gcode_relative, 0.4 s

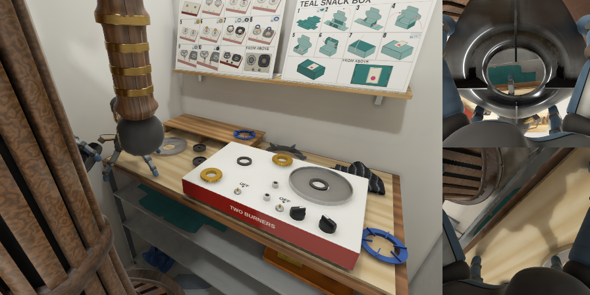R 423 23 819, 1 0 -100, 89 -45 1, 195, tips 0 -137 159, 138 0 162, -1 138 162, -138 0 162. L 219 166 944, 14 -10 -98, -17 98 -13, 195, tips 0 126 167, 127 0 167, 0 -127 167, -127 0 167. Base. Camera -374 -473 1362, 88 11 -47, 12 -99 -1

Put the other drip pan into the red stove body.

T1 G91 G1 X18.1 Y-6.6 Z22.2 A-0.1 B-0.1 C3.2 S195.4
T1 M100 (middle) 1.2 -0.4 -0.3
